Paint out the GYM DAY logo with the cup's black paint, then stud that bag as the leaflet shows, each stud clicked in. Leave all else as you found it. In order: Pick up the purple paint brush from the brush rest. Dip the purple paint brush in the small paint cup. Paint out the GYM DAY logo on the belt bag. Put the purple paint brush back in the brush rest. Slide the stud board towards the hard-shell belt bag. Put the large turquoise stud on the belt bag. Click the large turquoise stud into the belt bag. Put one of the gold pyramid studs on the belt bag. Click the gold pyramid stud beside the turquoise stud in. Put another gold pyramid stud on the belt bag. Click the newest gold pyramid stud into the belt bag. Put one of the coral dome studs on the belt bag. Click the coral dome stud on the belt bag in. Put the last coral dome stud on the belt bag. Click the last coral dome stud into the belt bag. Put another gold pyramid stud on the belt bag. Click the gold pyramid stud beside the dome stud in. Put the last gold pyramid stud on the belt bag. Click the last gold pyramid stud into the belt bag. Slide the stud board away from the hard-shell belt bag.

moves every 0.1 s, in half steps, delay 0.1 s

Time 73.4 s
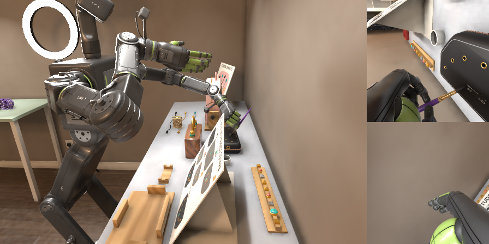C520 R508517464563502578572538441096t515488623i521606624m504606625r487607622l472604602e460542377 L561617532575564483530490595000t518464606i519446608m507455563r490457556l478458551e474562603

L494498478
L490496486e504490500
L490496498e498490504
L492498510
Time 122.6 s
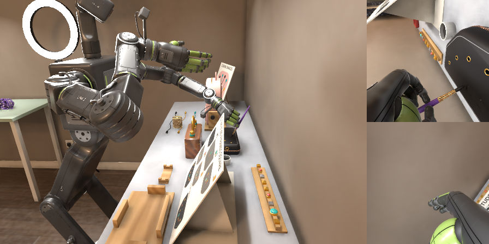C520 R508517464563502578572538441096t515488623i521606624m504606625r487607622l472604602e460542377 L561616533580558486516502599000t518465606i519446608m507455563r490457556l478458551e471559606

hold
hold
L498500500
hold
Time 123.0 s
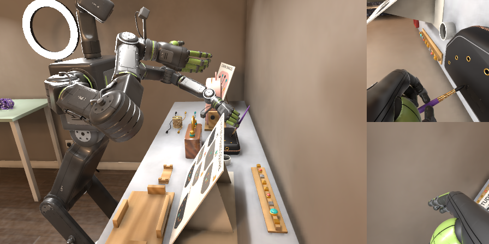C520 R508517464563502578572538441096t515488623i521606624m504606625r487607622l472604602e460542377 L561616533580558486516502599000t518465606i519446608m507455563r490457556l478458551e471559606

hold
hold
L500496496
L502496496
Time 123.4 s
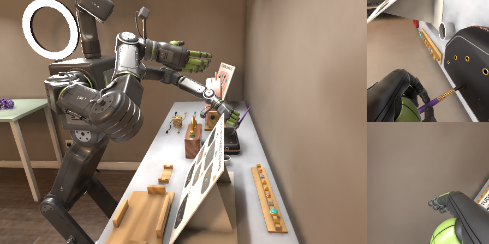C520 R508517464563502578572538441096t515488623i521606624m504606625r487607622l472604602e460542377 L561616533580558486516502599000t518465606i519446608m507455563r490457556l478458551e471560606

L502496504
L502496514
L500496518
L498498516
